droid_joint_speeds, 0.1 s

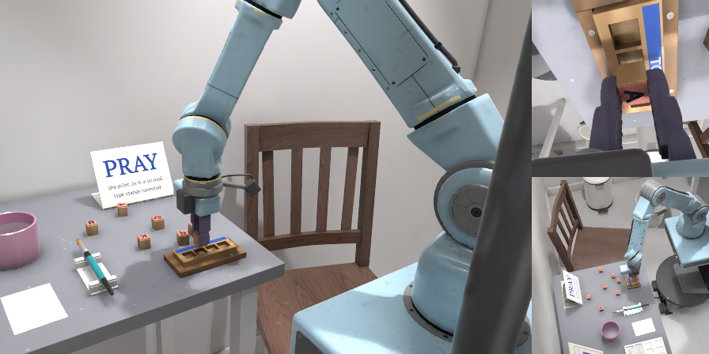R joints -16 40 16 119 -31 28 -46, 448 209 857, 0 0 -100, 100 0 0, 19. Torso joints 530. Camera -230 563 1281, 75 -54 -37, -57 -82 4

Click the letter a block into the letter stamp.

[-0.04, 0.05, -0.04, 0.00, -0.01, -0.07, 0.05, 1.00, 0.000]
